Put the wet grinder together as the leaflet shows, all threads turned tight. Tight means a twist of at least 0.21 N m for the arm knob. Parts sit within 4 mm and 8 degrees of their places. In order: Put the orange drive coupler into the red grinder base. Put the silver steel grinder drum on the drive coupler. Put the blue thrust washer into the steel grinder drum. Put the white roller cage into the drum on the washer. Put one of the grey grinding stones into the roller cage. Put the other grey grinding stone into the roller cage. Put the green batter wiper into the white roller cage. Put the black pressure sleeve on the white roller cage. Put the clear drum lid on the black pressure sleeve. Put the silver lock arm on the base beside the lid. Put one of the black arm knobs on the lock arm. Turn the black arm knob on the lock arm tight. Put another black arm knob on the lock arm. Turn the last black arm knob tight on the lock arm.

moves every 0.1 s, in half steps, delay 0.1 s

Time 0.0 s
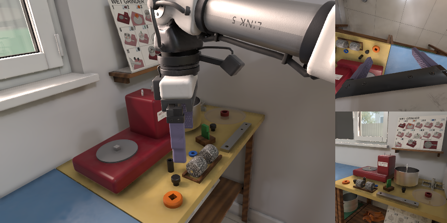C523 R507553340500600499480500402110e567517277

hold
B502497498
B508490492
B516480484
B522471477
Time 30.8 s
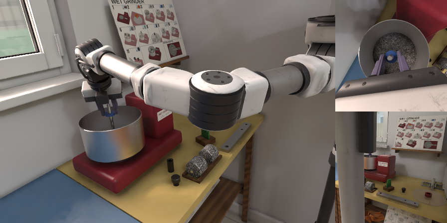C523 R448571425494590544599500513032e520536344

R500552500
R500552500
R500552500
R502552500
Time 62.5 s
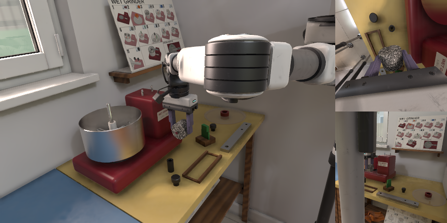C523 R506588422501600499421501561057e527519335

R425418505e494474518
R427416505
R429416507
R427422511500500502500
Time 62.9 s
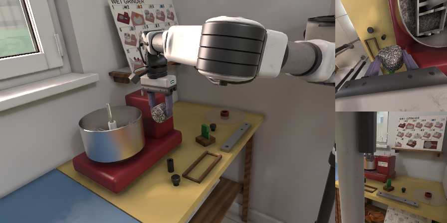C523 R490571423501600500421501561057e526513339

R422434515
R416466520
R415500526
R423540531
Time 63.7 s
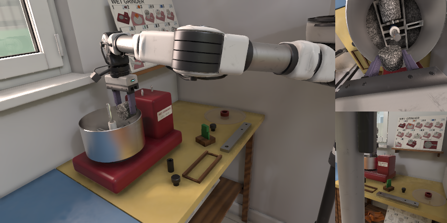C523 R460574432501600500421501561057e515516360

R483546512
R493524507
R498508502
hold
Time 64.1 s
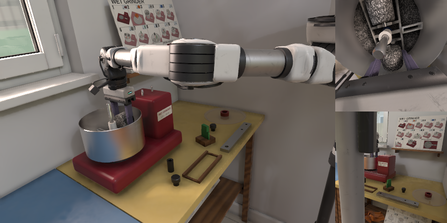C523 R456583435500600500421500561057e513521365

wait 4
R500510500
R498522498
R500524498
R500518500
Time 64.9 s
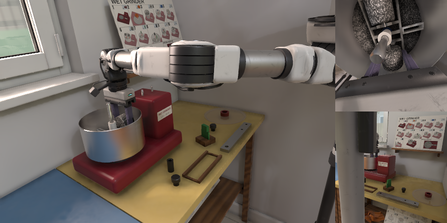C523 R456585434500600500421500561057e513523365

R502516500
R500516500
R500516500
R500514500
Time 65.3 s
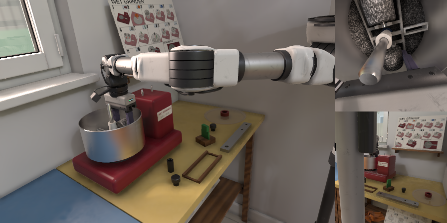C523 R456590434500600500421500561057e513525365

hold
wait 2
R500500500500500500510
hold
hold
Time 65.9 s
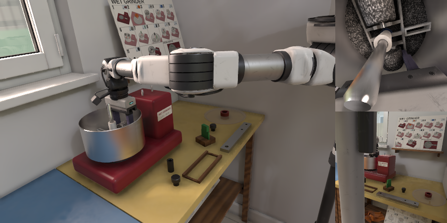C523 R456592434500600500421500561057e513526365

hold
hold
hold
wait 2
R500478500
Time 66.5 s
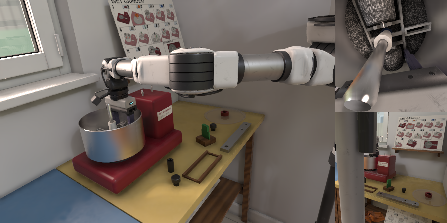C523 R456592434500600500421500561067e513526365

R502452500500502500468
R506430501500508500500
R518424500498518500500e507468493
R540420502498534500500
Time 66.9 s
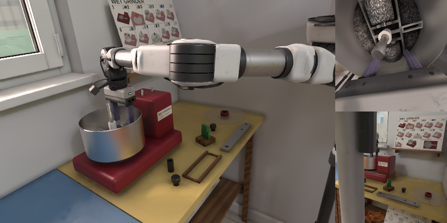C523 R457581434500600500423500564064e513521364

R564418502500550500500
R582422504500560500500
R594434505500562500500
R602452510498562500500
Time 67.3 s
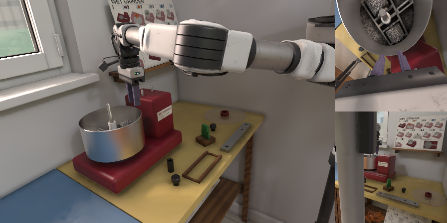C523 R471565435499600499451500587035e516513359

R607470514500562500500
R608496523500562500500
R606522526500560500500
R599548532500560500500
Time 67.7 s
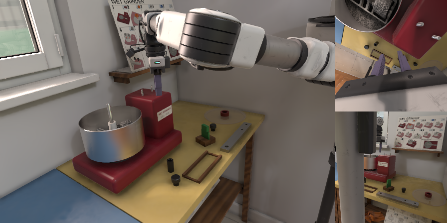C523 R493560439497600500494500600035e519509353

R591564533500562498500e485542511
R585572534500562498500
R581576534500560500500
R581578536502560500500
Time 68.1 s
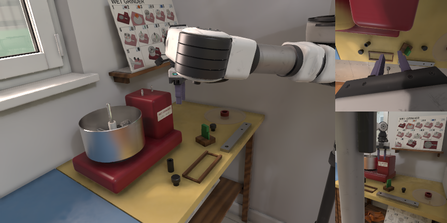C523 R511574446497600501537500593035e517516355

R577578538502560500500
R573576537502560500500
R567570535500554500500
R554556527500542500500
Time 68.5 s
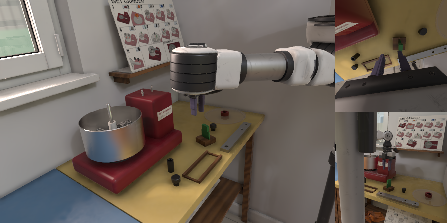C523 R527590454498600502573500569035e513525362

R536538520502530500500
R517520510502516500500
R506506503
hold
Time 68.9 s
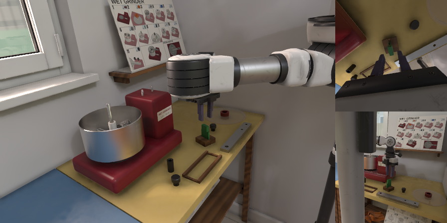C523 R533597457498600503584500554035e511529369

hold
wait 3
R501516494
R503530490500498500500
R503542490
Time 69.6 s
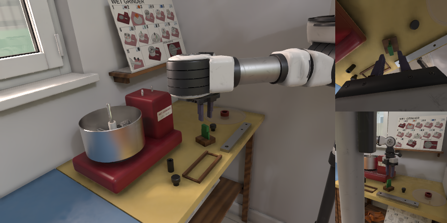C523 R533598457498600503584500554035e512530368

R502542496500498500500
R500536498
R500524500
R500512500
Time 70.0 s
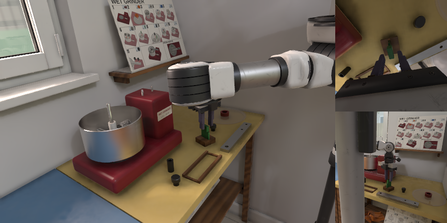C523 R534606456498600503583500555035e512534368

hold
hold
R500500500500500500465
hold
hold
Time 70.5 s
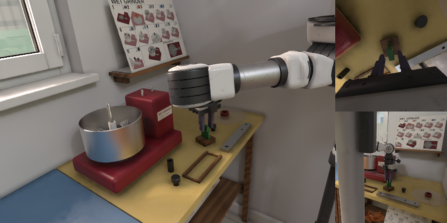C523 R534608456498600503583500555035e512534368

hold
hold
hold
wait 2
R500482500e500500496
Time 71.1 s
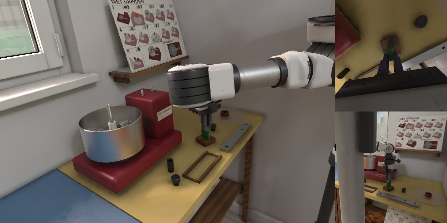C523 R533608456498600503583500555013e512534368

R500464500
R496450498
R491444493
R476430482500496500500
